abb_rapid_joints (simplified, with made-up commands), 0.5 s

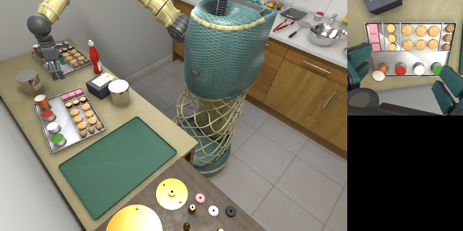R joints 151 47 19 100 126 69 -129, 712 -450 284, 1 0 -100, 49 87 1, 112. Torso joints 609. Base. Camera 978 536 938, -50 -44 -74, -68 74 2
MoveAbsJ [151.1,46.9,18.7,100.5,125.6,68.7,-128.6], v10, fine, tool0;
g_MoveTo 111.7;
Set_torso [609.1];
Set_base [0.0,0.0,0.0];

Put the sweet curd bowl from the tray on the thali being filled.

MoveAbsJ [151.4,47.1,18.5,100.8,125.4,68.7,-128.4], v10, fine, tool0;
